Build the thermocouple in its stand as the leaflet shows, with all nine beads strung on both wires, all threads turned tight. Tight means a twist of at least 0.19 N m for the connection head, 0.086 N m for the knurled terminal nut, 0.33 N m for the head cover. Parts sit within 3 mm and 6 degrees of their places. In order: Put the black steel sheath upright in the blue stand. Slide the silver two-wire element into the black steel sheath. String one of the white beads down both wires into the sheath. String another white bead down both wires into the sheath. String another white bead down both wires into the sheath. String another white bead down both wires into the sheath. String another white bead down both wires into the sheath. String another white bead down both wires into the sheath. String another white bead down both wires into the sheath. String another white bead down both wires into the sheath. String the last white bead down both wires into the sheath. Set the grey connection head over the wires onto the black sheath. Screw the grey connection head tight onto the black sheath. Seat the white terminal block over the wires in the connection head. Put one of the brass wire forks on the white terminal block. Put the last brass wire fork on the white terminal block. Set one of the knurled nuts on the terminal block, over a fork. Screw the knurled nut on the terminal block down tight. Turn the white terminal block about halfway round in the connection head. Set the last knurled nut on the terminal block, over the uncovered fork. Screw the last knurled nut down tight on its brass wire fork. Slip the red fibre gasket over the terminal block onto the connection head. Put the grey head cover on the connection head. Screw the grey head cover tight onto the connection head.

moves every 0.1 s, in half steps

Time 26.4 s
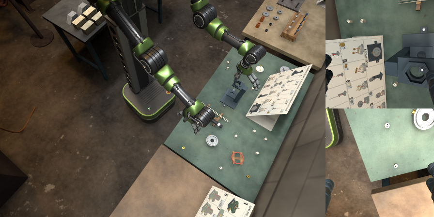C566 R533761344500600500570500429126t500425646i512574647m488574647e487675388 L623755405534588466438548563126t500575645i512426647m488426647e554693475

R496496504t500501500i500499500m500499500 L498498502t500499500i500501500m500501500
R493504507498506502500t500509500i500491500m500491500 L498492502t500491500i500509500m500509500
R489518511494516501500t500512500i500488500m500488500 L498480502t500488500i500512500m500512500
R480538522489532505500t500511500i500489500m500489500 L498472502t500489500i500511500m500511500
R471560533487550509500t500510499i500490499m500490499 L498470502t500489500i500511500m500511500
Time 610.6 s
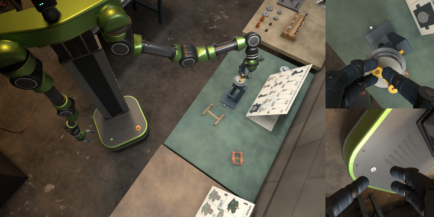C566 R341907365546584527520460590030t500476645i512523647m488523646e345772372 L620753419501600498523498403004t500511645i512489646m488491646e531718428

L494496501500568500500
L496496504502540500500t500495498i500504499m500502499
L498496504502516500500t500501500i500499500m500497500
L498496504502490500500t500505500i500496500m500493500
L498496502500464500500t500506501i500495500m500493501
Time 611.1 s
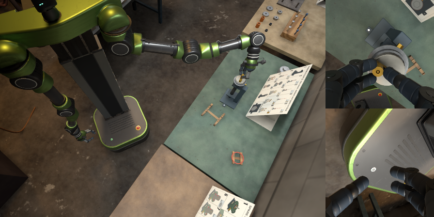C566 R341907365546584527520460590030t500476645i512523647m488523646e345772372 L620752419501600499505499400010t500514645i512487647m488487646e534710429

L496496500498428500500t500505500m500494501
L496496498496398500500t500502500
L498496498494378499500m500499500
L502494498496372498500
L502496500498378498500
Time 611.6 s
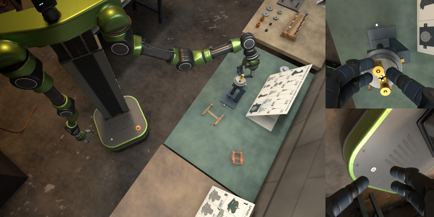C566 R341907365546584527520460590030t500476645i512523647m488523646e345772372 L621752419501600498572498431017t500517646i512483647m488484647e527725427

L500496502500392500500t500496500i500505500m500505500
L498500504500420500500t500495500
L498500504502446502500t500495500i500505500m500505500
L496502504t500495500i500506500m500506500
Lt500499500i500506500m500506500
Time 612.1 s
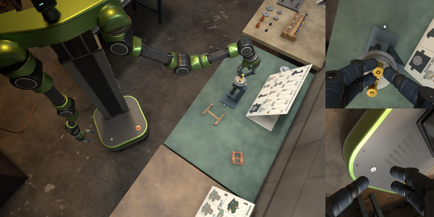C566 R341907365546584527520460590030t500476645i512523647m488523646e345772372 L621752420501600499596499471007t500513646i512489647m488489647e524731422

L496500502502510500500i500503500m500503500
L496498500500530500500t500495498i500502498m500502498
L498498500500562498500t500491496i500504497m500503497
L498496498498592496500t500489495i500506497m500505497
L496494498498614496500t500490496
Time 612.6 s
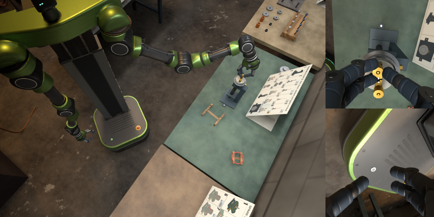C566 R341907365546584527520460590030t500476645i512523647m488523646e345772372 L621753419501600500579499438005t500512645i512490646m488490646e525729424

L496494498496622496500
L494494497496620498500t500492497
L492494499498612498500i500507497m500506498
L492496501500590500500
L492496501502568500500t500494498i500505498m500504499
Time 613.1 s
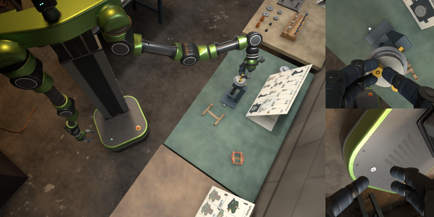C566 R341907365546584527520460590030t500476645i512523647m488523646e345772372 L620753419501600499517498402004t500512645i512490646m488490646e532715428

L494496501502540502500t500498499i500502499m500501499
L496496504502516502500t500501500i500499500m500499500
L498496502500490500500t500502500i500498500m500498500
L498496502500464500500t500503500i500497500m500496500
L498496500498428500500t500503500i500497500
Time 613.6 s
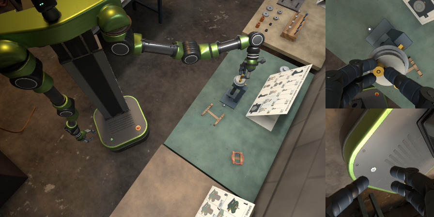C566 R341907365546584527520460590030t500476645i512523647m488523646e345772372 L620752419500600500513500401010t500515645i512487647m488488646e534712429

L498496498496398500500i500497500
L500496498494378497500i500497500m500498500
L502496498496372498500i500498500m500498500
L502496500498378498500
L502496502500392498500t500496500i500505500m500504500
